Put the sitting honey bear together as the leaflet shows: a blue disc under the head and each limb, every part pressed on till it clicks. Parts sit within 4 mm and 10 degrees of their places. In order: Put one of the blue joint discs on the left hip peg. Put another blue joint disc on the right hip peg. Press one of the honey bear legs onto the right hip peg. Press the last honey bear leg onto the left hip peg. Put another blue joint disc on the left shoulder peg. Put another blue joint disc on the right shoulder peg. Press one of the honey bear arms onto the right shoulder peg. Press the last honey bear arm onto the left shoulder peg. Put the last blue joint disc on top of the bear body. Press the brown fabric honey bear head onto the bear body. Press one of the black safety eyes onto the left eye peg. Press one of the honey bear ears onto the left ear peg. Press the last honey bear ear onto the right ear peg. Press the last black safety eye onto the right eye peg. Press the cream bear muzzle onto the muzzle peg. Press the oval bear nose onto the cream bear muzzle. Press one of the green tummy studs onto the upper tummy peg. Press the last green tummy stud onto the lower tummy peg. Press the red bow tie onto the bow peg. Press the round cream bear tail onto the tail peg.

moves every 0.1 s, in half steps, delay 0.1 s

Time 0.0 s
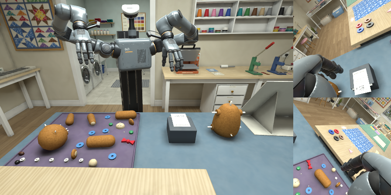C525 R431530426500600500534500406096t517487622i529606624m506607625r482607621e362500511 L528542434500600500466500594096t517513622i529394623m506393625r482393621e579509523

hold
B501500504
B504500515
B507500531
R506500498 L506502498 B510500546
R509500498 B513501557
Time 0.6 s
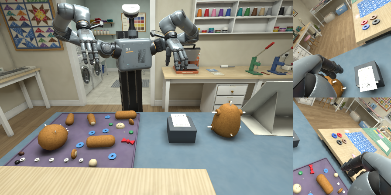C525 R440530422500600500540500408096t517487622i529606624m506607625r482607621e365500505 L536542436500600500461500592096t517513622i529394623m506393625r482393621e582509527

L507502502 B515501565
B516501570
R501500502 L500498503 B516501572
B516501570
Re501492504 B516501567
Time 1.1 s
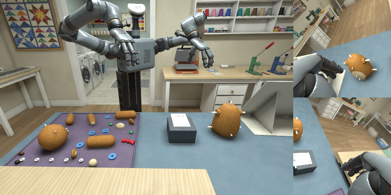C525 R484530412500600500562501421096t517487622i529606624m506607625r482607621e389499474 L574542451500600501439499579096t517513622i529394623m506393625r482393621e593509549

R501498502 B514501559
B511501548
R496498501 B508501535
R493498501 L494498500 B505500520
B504500506
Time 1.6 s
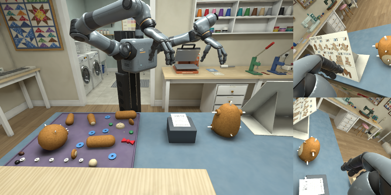C525 R517530413499600500576501434096t517487622i529606623m506607625r482607621e414499454 L598543468499600500425499566096t517513622i529394623m506393625r482393621e599509570

R493500498 L495498497 B512500497
B526500492
B540500490
B548500488
B550500488
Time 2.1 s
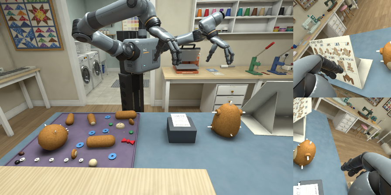C525 R523530404500600500575500433096t517487622i529606623m506607625r482607621e421499447 L605542457500600500426500567096t517513622i529394623m506393625r482393621e607509561

B545500488
B535500491
B519500494
B507500495
B502500488
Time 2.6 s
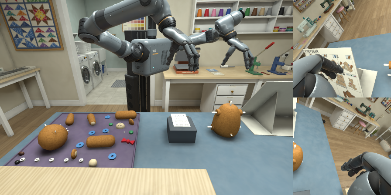C525 R533531389499600501572501431096t517487622i529606623m506607625r482607621e433499435 L617543439499600501428499570096t517513622i529394623m506393625r482393621e622509543

B503500475
L497500497 B506500460
R499504493 B508500448
B509499438
L496500498 B510499430
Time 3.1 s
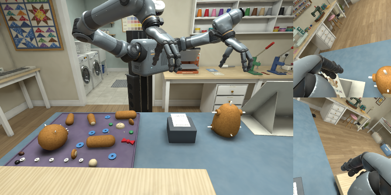C525 R514531384499600501562501422096t517487622i529606623m506607625r482607621e423499442 L604543423500600500438499579096t517513622i529394623m506393625r482393621e624509527

B511499426
R496498501 B511499425
R499500498 B511499428
B511499433
B509499441
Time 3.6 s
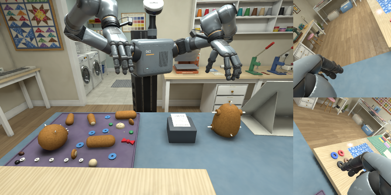C525 R478530382500600500541500409096t517487622i529606623m506607625r482607621e404498463 L575542397500600501460499592096t517513622i529394623m506393625r482393621e620509489

B507499451
L503498503 B506500463
R503498503 B504500477
R506500500 L506500500 B502500490
R507500499 L507500502
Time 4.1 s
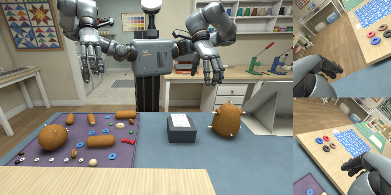C525 R454530385500600500524500403096t517487622i529606623m506607625r482607621e395498477 L551542383500600501477499597096t517513622i529394623m506393625r482393621e612509467

hold
hold
hold
hold
hold
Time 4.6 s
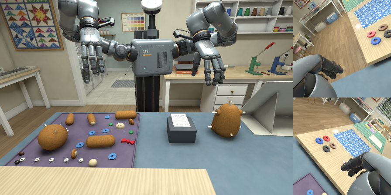C525 R455530385500600500524500403096t517487622i529606623m506607625r482607621e395500476 L553542383500600500476500597096t517513622i529394623m506393625r482393621e613509467

hold
Lt500501500i500499500
Lt500506498i501493497m500496498r500499499
Lt500514493i502484491m500489494r499492496
Lt500519488i502479485m500481487r498484490
Lt500518487i502483486m500481486r498482488
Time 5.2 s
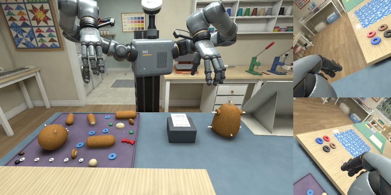C525 R455530385500600500524500403096t517487622i529606623m506607625r482607621e395500476 L553542383500600500476500597096t517522618i530385619m506386621r482388619e612509467

Li501490491r499488491
Li501495494m500493494r499494494
Lt500502498r499495495
Lm500499499
hold
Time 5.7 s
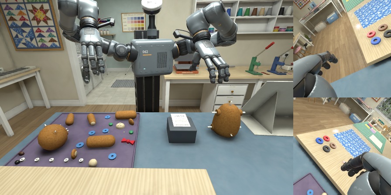C525 R455530385500600500524500403096t517487622i529606623m506607625r482607621e395500476 L552542383500600500476500597096t517536607i532371606m506369607r480371606e612509467

L496500501500500506500
L484504503500498513500
L474506506500496521500e505506503
L461506510499494533500e509504508
L451502513501492544500e512512508
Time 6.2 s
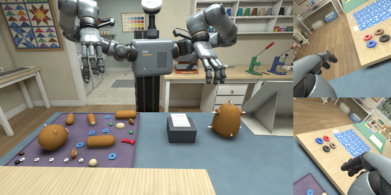C525 R455530385500600500524500403096t517487622i529606623m506607625r482607621e395500476 L548543384488599500475497597096t517537606i532370606m506369607r480370604e613510467

L440498516504490554500e515520508
L435492519506486563500e513518510
L431482524511480572500e517518514
L430468528519476581500e520522517
L434452527525472589500e520524517
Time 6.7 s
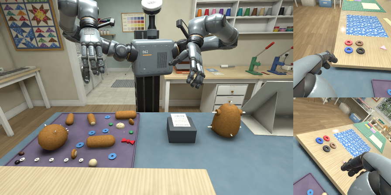C525 R455530385500600500524500403096t517487622i529606623m506607625r482607621e395500476 L528540390435576501469473591096t517537606i532370606m506369607r480370604e617514470

L443440525533468598500e522530520
L457426521541466604500e522528523
L479418512551462609500e522530526
L501414502560460611500e525532529
L526418491570460616500e520530530
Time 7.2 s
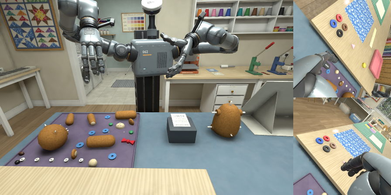C525 R455530385500600500524500403096t517487622i529606623m506607625r482607621e395500476 L515521394401503489490425565096t517537606i532370606m506369608r480370604e623521476

L552422477575460620500e523530533
L578428462580458629500e520530533
L600448451583458632500
L619480446586458632500
L629514448587458633500
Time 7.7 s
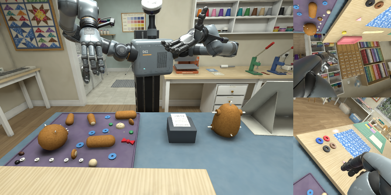C525 R455530385500600500524500403096t517487622i529606623m506607625r482607621e395500476 L534498384458443430571431514096t517537606i532370606m506369608r480370604e629528484

L630548458582456630500
L624582470579452624500e512526529
L616606485577450621500e513518534
L603622504573446614500e512512532
L588624520565444602500e508510525
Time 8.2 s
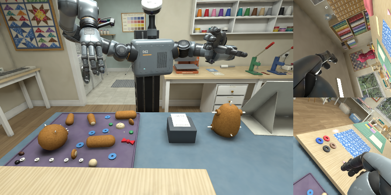C525 R455530385500600500524500403096t517487622i529606623m506607625r482607621e395500476 L573521373534526410584534542096t517537606i532370606m506369608r480370604e633534493

L574612529558442590500e506512519
L562600536553442578500e503512513
L548590544550446565500
L536582548547450555500
L528572552542452546500
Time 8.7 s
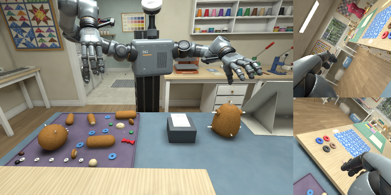C525 R455530385500600500524500403096t517487622i529606623m506607625r482607621e395501476 L590552384524588459516538591096t517537606i532370606m506369608r480370604e634537498

L518562553537458537500
L512550548533464530500
L508540543528470524500
L504530536521478516500
L502520524516484510500e499508498
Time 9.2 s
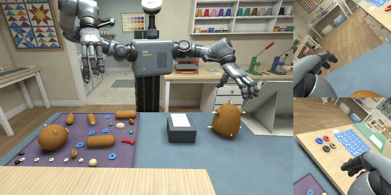C525 R455530385500600500524500403096t517487622i529606623m506607625r482607621e395501476 L594567398503600494475507596096t517537606i532370606m506369608r480370604e635538501

L502510514510490505500e499508498
L500504506
hold
L500500500
hold
L500502500t500498501i500501502m500502502r500501501
L502516493t500495504i499505505m500505505r501505504
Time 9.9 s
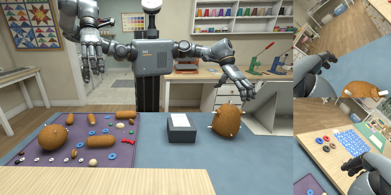C525 R455530385500600500524500403096t517487622i529606623m506607625r482607621e395500476 L594569401500600500469500595096t517537606i532370606m506369608r480370604e635540501

L503536485
L504554480t500498501i500501501m500501500r500504504
L503566479t500490506i500506503m500504501
L503568485501500502500t500499501i500501501m500501501r500501501
L500566494t500493505i500505504m500504503
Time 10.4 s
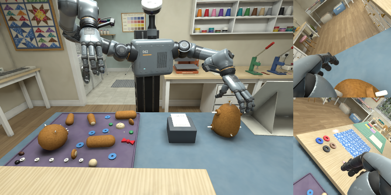C525 R455530385500600500524500403096t517487622i529606623m506607625r482607621e395500476 L594582397500600500469500595096t517529612i531377611m506375611r480375609e633545499

L500554500t500503498i500499500m500500501
L501540502t500503498
L500520500
hold
hold
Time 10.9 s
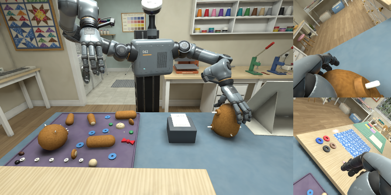C525 R455530385500600500524500403096t517487622i529606623m506607625r482607621e395500476 L595593397499600501469499595096t517531611i531376612m506375613r480375609e632550500

L498500501t500500501i500502501m500502501r500501501
Lt500495505i499507506m500507506r501507505
L500500503t500488508i499511509m500512509r501512508
Lt500488506i499512508m500512508r501512508
L500498500t500492504i498514507m500514506r501511507
Li498515505m500513503r501511504
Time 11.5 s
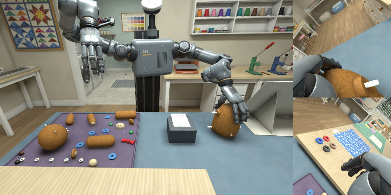C525 R455530385500600500524500403096t517487622i529606623m506607625r482607621e395500476 L594593397499600501469499595096t517520618i530388621m506388622r481387618e632550500

Lt500498501i499513503m500512502r501511502
Lt500498501i500499500m500498500r501510501
Lt500496502i501494499r501512500
Lt500492503i501493498r501506500
Lt500487503i500498499r500501500
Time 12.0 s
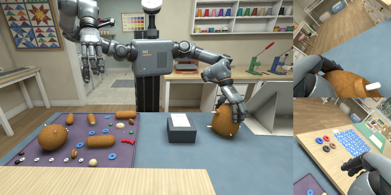C525 R455530385500600500524500403096t517487622i529606623m506607625r482607621e395500476 L594593397500600501469499595096t517515621i529393623m506392624r483404621e632550500

Lt500490503i500505502m500503501r500494501
Lt500472504i499516504m500509501r500496501
Lt501453502i498527505m500515502r500497500
Lt502446500i498529504m500515501r500507501
Lt504442498i498532503m500521500
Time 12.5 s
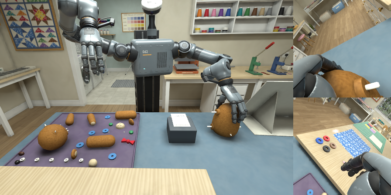C525 R455530385500600500524500403096t517487622i529606623m506607625r482607621e395500476 L594592397499600501469499595096t515509623i529397624m506394624r483399621e632550500

Li497534502m500522500r500507501
Rm500493500r500499500 Li497534502
Rm500467495r502480501 Lt506442498i497533502
Rm500445474r504448488
Ri500499500m500449458r505438458
Rm500471461r503458448
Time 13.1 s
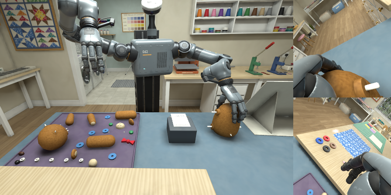C525 R455530385500600500524500403085t517487622i529606623m506573618r484583621e395500476 L594592397499600501469499595096t515509623i529398624m506395624r483401622e632550500

Rr501485460
Rm500497492 Lt507443498r500506501
Rm500499494r500500495
Rm500500496r500500498
R504500499500500497500
